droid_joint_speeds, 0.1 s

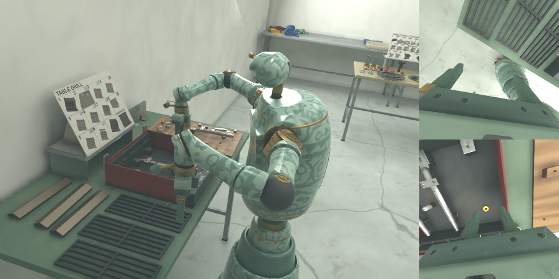R joints 104 65 -103 111 119 -97 91, 449 -325 143, 1 1 -100, -27 -96 -1, 44. L joints 120 83 -102 119 138 -120 78, 383 399 236, -1 0 -100, 0 -100 0, 110. Torso joints 307. Base. Camera 346 1386 925, -2 -91 -42, -100 -2 10

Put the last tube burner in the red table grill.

[-0.01, 0.71, 0.06, 0.18, -0.04, -0.13, -0.51, 0.60, 0.00, 0.00, 0.00, 0.00, 0.00, 0.00, 0.00, 0.00, 0.000, 0.000, 0.000, 0.00]
